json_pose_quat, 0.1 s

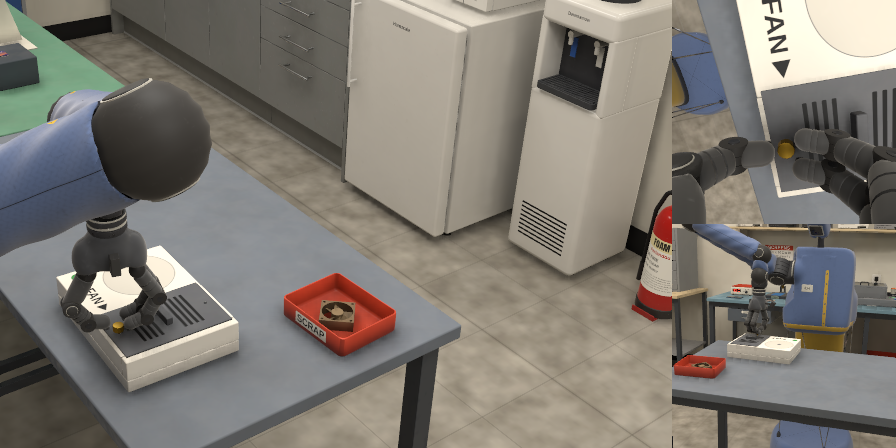R 544 -215 80, 0 -1 -100, 96 -27 1, 17, tips 0 -20 158, 15 19 159, -15 20 159. Camera 14 -1387 1020, 55 66 -51, 79 -62 5
{"arm": {"position": [0.544, -0.215, 0.080], "rotation": [0.005, 0.797, 0.604, -0.002], "gripper": 0.017, "thumb": [0.000, -0.020, 0.158], "index": [0.015, 0.019, 0.159], "middle": [-0.015, 0.020, 0.159]}}

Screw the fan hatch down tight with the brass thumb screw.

{"arm": {"position": [0.544, -0.216, 0.069], "rotation": [0.003, 0.795, 0.607, -0.001], "gripper": 0.018, "thumb": [0.000, -0.021, 0.159], "index": [0.015, 0.020, 0.160], "middle": [-0.015, 0.019, 0.160]}}
